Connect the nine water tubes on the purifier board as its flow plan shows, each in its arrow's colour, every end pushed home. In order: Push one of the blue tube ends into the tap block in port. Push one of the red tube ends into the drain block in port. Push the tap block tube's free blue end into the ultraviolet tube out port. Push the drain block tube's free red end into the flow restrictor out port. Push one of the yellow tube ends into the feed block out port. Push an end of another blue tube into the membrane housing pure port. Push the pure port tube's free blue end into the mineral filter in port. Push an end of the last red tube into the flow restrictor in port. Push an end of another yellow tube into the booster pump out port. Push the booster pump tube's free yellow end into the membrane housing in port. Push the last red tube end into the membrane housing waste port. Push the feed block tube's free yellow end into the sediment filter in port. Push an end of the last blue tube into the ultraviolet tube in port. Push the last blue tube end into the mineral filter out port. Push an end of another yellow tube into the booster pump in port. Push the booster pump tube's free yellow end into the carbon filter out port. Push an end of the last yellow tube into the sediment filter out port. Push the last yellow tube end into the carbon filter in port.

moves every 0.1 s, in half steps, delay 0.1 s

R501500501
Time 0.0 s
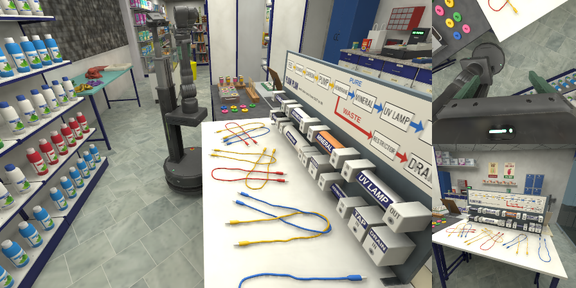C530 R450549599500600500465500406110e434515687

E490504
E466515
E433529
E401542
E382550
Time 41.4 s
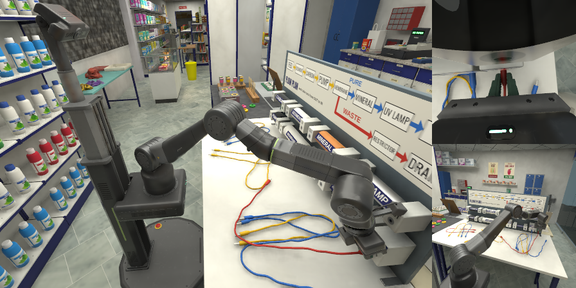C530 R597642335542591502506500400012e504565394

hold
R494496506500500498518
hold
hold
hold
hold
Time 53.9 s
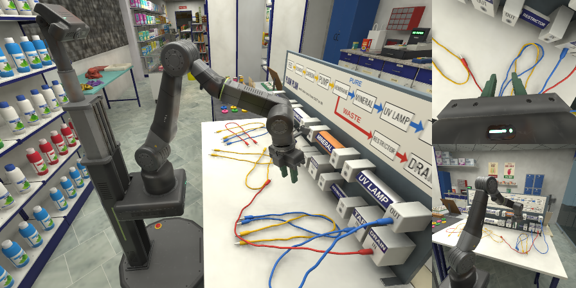C530 R559627399524597505554491416033e471525431

R465542608505478510500
R459542601505480510500
R462546590503484510500
R473548576501488508500
R491540549502492504500
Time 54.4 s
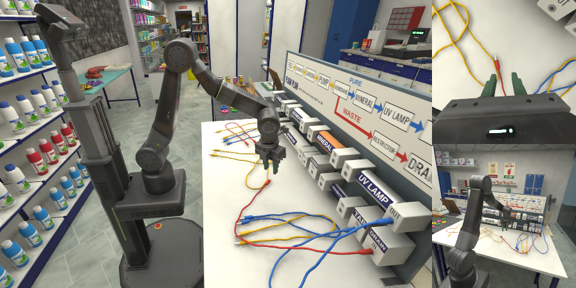C530 R550641427513599511569499427033e471525439

R504528524
R505518508
R502508504
hold
hold
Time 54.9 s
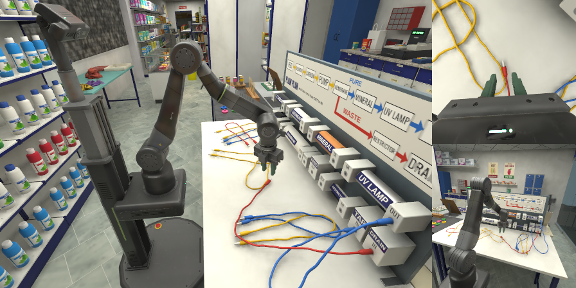C530 R551644429512599512569500428033e475527440

hold
hold
hold
R500498498
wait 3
R510512507506496494500
R523526514511490489500
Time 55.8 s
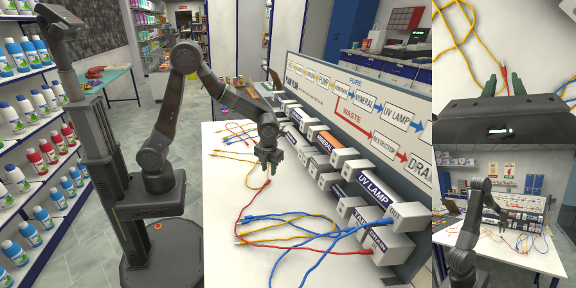C530 R552645429514598514570500429033e476527440

R535540518515488483500
R539546521519486481500
R525544514513490489500
R508536507506496494500
R495524508
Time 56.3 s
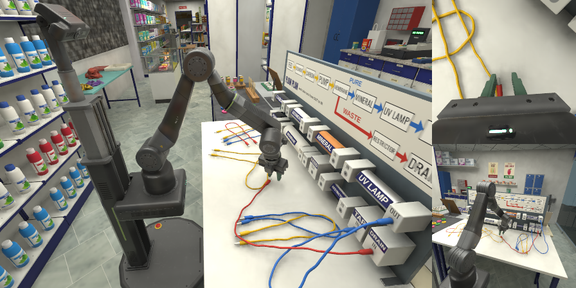C530 R560658433523593527576500435033e486533437

R489512507
R483506507
R480506505
R476506494
R475506484
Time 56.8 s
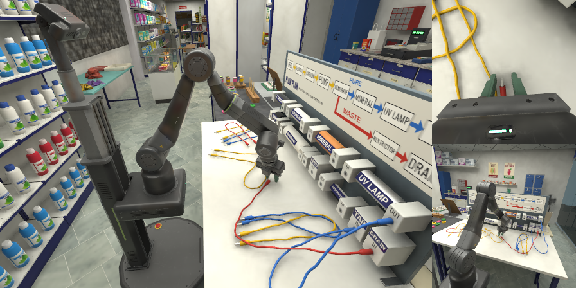C530 R557658433524593528576500435033e485532437

R473506478
R476506476
R479508479
R483508483
hold
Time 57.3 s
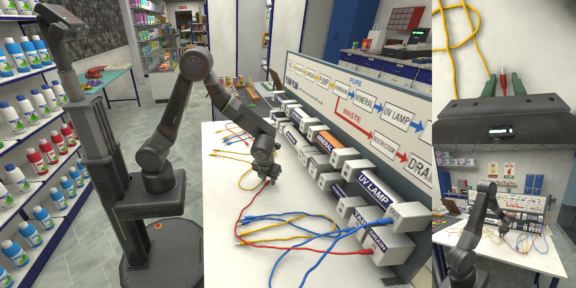C530 R552658428524593528576500435033e483531434

R492510495498498502467
hold
hold
hold
hold
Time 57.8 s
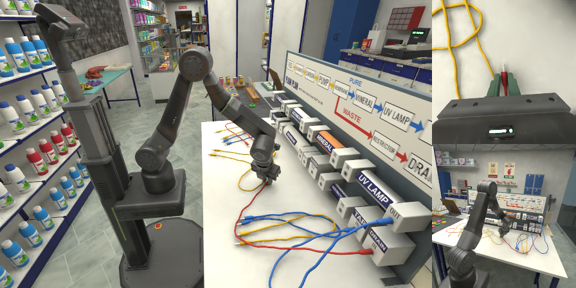C530 R551658428522593529576502436012e483531434

R500508496496500498500
hold
hold
R500508496496500500510
R500508496496500500509
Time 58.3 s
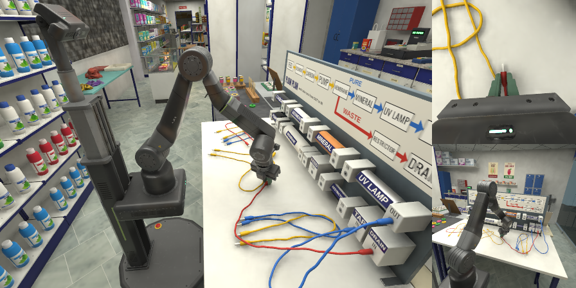C530 R551658428523593528576501435012e483531434

hold
hold
hold
hold
R498504502
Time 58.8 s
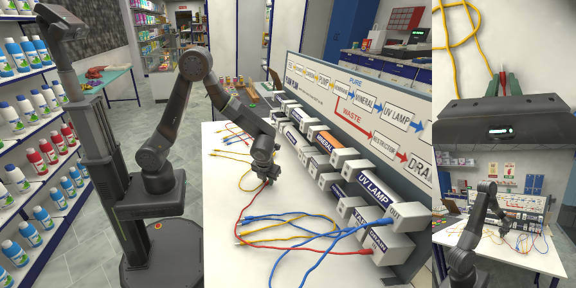C530 R551658428523593528576501435021e483531434

R502496506
R503496508
R504504506
R496510500
R489506491
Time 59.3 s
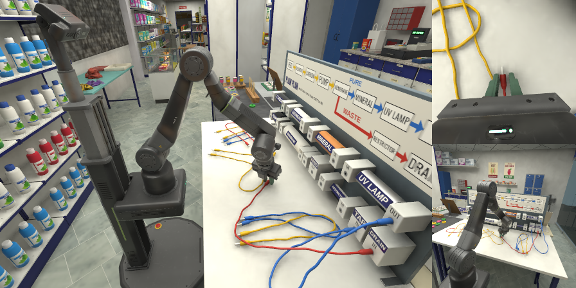C530 R552659429523593527576500435021e483532435

R487502487
hold
hold
R498500500500500500479
hold
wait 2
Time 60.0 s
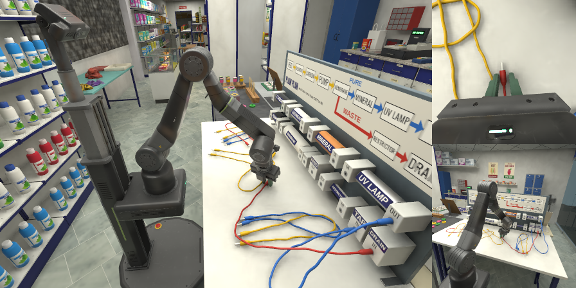C530 R551659427523593527576500435021e483531434

hold
hold
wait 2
R498478500
R496452498
R497424488
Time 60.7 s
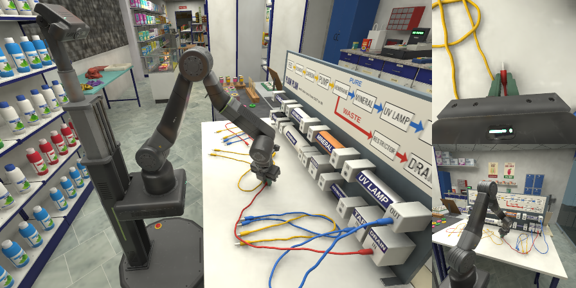C530 R551656427523593527576500435012e479529434

R498404476
R496392468
R496388464
R497388462
R497388462
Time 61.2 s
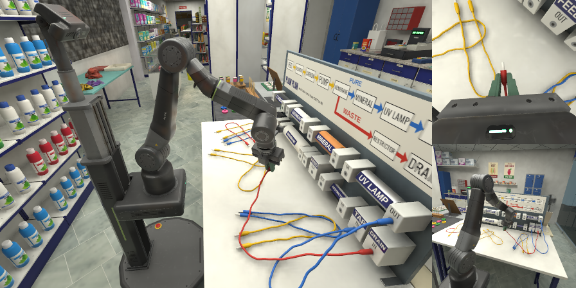C530 R550625418523593527576500435012e463522434

R497388462
R499392462500502500500
R509410463500508500500
R523442463500518500500
R546510475500536500500
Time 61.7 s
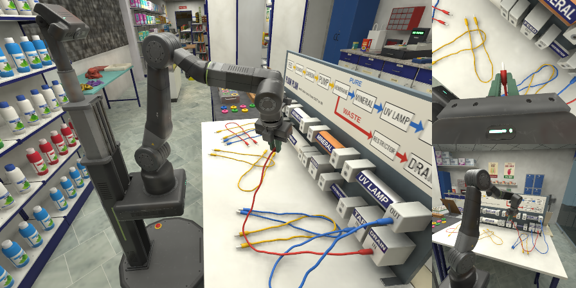C530 R551601408524593526573500432012e457520432

R563574486500552500500
R569602493500558500500
R567602493498560498500
R563602492498558498500
R561600492500552498500
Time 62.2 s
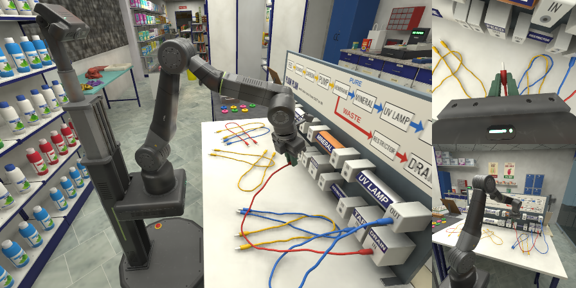C530 R570624404534594510527500404012e474527431

R558590496500538498500
R554572500498524500500
R542546501
R528526502500502498500
R516512501
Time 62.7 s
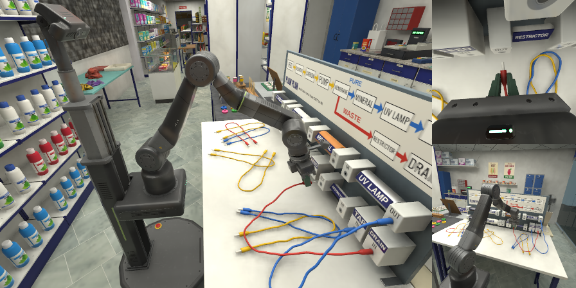C530 R584641403535593503507500400012e490536431

R508506503
hold
hold
hold
R506498500500502500500
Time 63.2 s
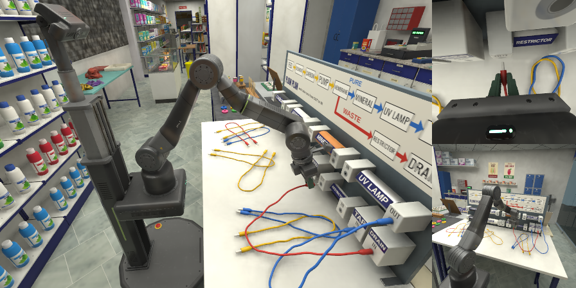C530 R585642403536593503507500400012e491537431

R514500503500504498500
R516500503
R514498503500500500500
R512498503500500502500
R514498501
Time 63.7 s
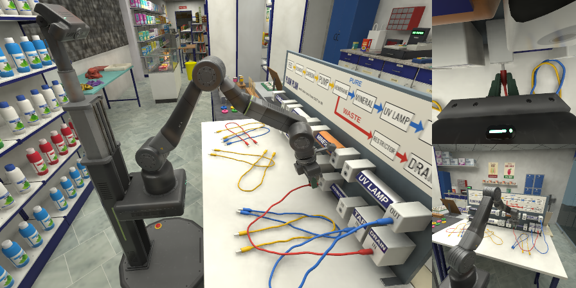C530 R589642403535594502505500400012e494539431

R518500501
R522500502
R522500504498500496500
R526502504499500492500
R532502504
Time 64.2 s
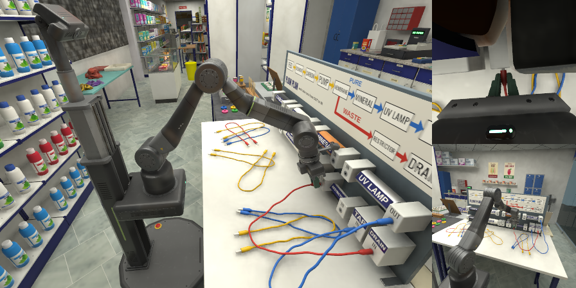C530 R591642404535594502506500400012e496541431

R536502502
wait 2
R528502504
hold
R520502503
R510500501
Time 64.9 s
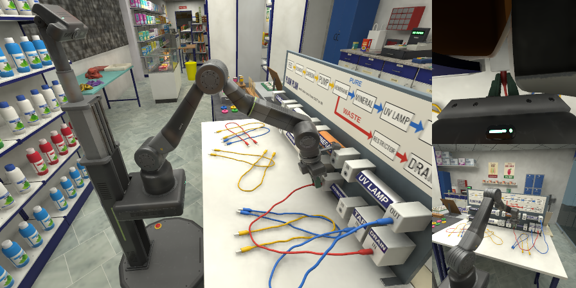C530 R592642404535594502506500400012e497542431

R502500500500500494500
R496500502500500496500
R496498502
R496498502
hold
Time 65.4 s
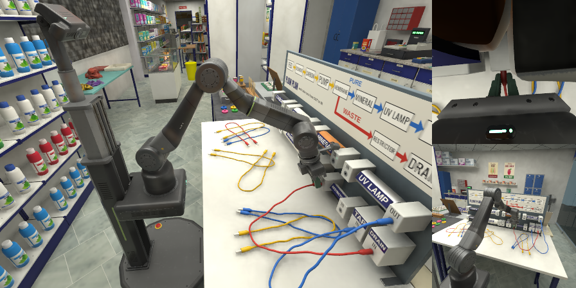C530 R592642404537593502506500400012e495540431

hold
R496498502500500500518
hold
hold
hold
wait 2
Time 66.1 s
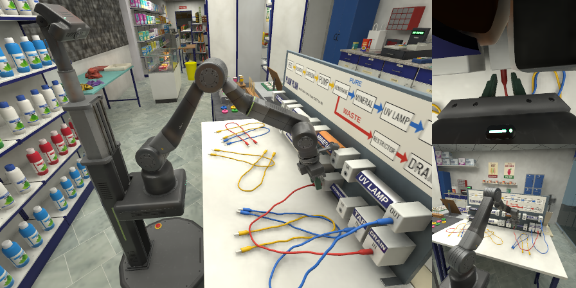C530 R591642404536593502506500400030e495540431

R494486500
R484466499
R480454499
R482456501
R486468501
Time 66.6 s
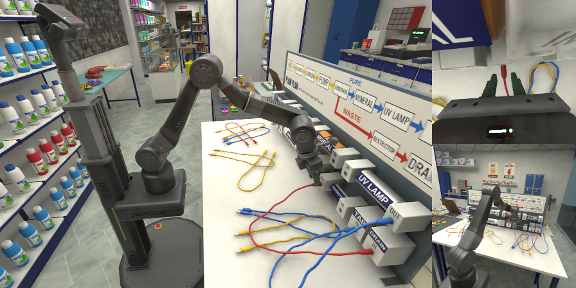C530 R588634403537593502506500400030e490536431

R492482499
R496492500
hold
hold
hold
R490498495500510500500
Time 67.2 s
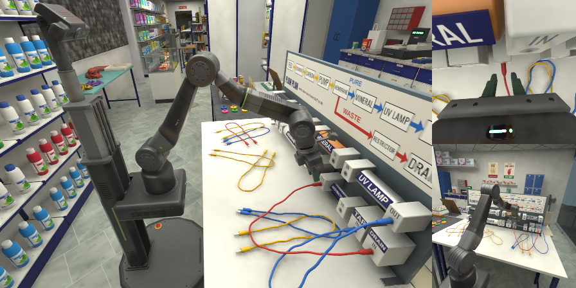C530 R587632403536593502506500400030e488535431

R481498489500522502500
R469498482500536502500
R460498475500546502503
R454500473500552504500
R452500471502558504500
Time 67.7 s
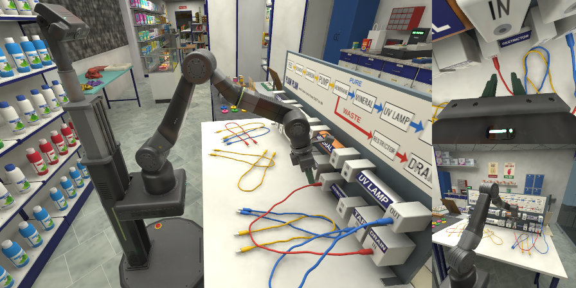C530 R580632398534594492475500403030e484532432

R452500471502560504500
R452500471502558504500
R454498473502558502500
R454498473502560502500
R454500475502560502500
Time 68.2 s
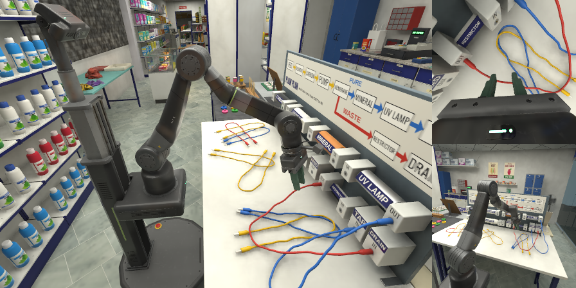C530 R567632390522595478428500431033e480530432

R457500477504560502500
R457498477504558502500
R457498477502558502500
R457498479502560500500
R457500479504560500500
